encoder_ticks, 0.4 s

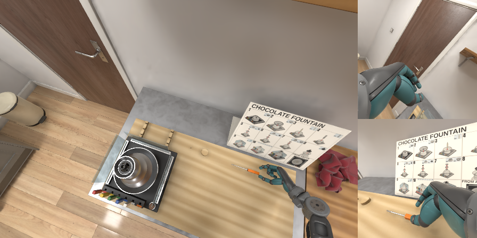R joints -45 16 30 99 97 -48 -34, 249 -413 70, 19 64 -75, 96 -28 1, 14, tips 15 26 124, 15 68 126, 7 43 74, -10 41 66. L joints -50 4 87 127 124 -80 16, 158 490 467, 53 -77 -34, -82 -57 0, 14, tips 15 -32 124, 21 -61 125, 4 -61 125, -13 -61 122. Torso joints 531. Base. Head 0 68. Camera 217 0 869, 37 0 -93, 0 -100 0
1539,2234,2394,3172,3148,1505,1659,14,15,26,124,15,68,126,7,43,74,-10,41,66,1483,2095,3042,3498,3459,1137,2231,14,15,-32,124,21,-61,125,4,-61,125,-13,-61,122,531,0,0,2048,2048,2824

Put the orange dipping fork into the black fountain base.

1541,2226,2403,3159,3162,1502,1647,14,15,26,124,15,67,126,7,43,74,-10,41,65,1483,2095,3042,3498,3459,1137,2231,14,15,-32,124,21,-61,125,4,-61,125,-13,-61,122,531,0,0,2048,2048,2824
